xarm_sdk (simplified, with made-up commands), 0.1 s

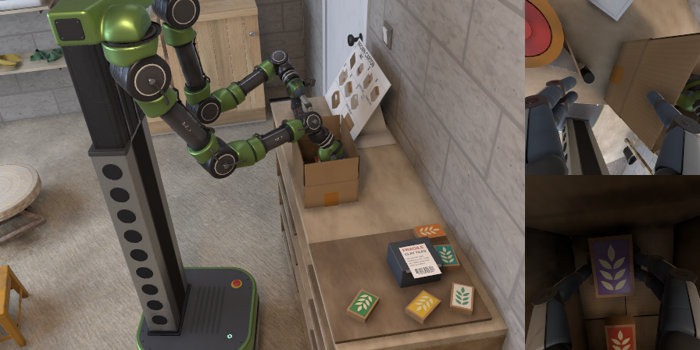R 565 45 49, 5 -27 -96, -99 -17 0, 58, tips 0 -38 145, 12 38 147, -12 37 146. L 477 313 148, 31 -37 -88, 39 -79 47, 99, tips 0 59 145, 12 -58 146, -12 -58 147. Base. Camera 503 -1363 1193, -10 78 -61, 99 6 -8
right.set_servo_cartesian([564.6, 44.9, 49.3, -179.9, -16.0, -80.2])
right.set_gripper_position(390)
right.move_thumb(0.0, -37.8, 145.4)
right.move_index(11.5, 37.8, 146.7)
right.move_middle(-11.5, 36.6, 146.4)
left.set_servo_cartesian([476.9, 312.7, 147.7, 151.7, -6.1, 29.1])
left.set_gripper_position(671)
left.move_thumb(0.0, 58.7, 145.4)
left.move_index(11.5, -57.8, 146.4)
left.move_middle(-11.5, -58.0, 146.9)
base.move(0.0, 0.0, 0.0)

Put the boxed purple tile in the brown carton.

right.set_servo_cartesian([564.4, 43.9, 60.5, -179.9, -16.0, -80.2])
right.set_gripper_position(456)
right.move_thumb(0.0, -42.8, 145.4)
right.move_index(11.5, 41.7, 146.7)
right.move_middle(-11.5, 44.6, 146.4)
left.set_servo_cartesian([476.8, 312.6, 147.9, 151.7, -6.1, 29.1])
left.set_gripper_position(672)
left.move_thumb(0.0, 58.9, 145.4)
left.move_index(11.5, -57.8, 147.1)
left.move_middle(-11.5, -58.3, 146.8)
base.move(0.0, -0.1, 0.0)
